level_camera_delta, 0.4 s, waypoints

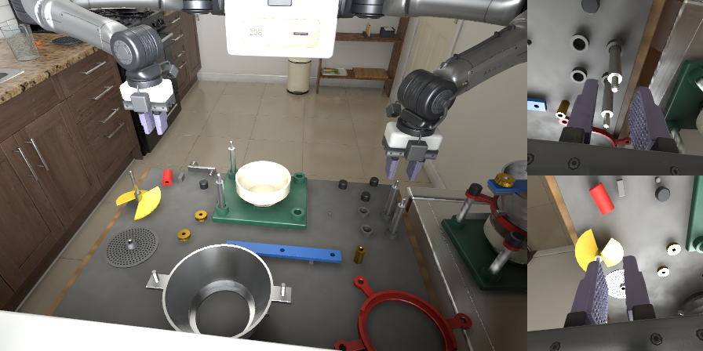R -248 350 644, 0 100 0, 99 0 -12, 19. L 294 404 543, 0 100 0, 99 0 -12, 34. Base. Camera 549, 0 61 79, 100 0 0

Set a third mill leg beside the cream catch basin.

R500500500 L500543501 B500500500
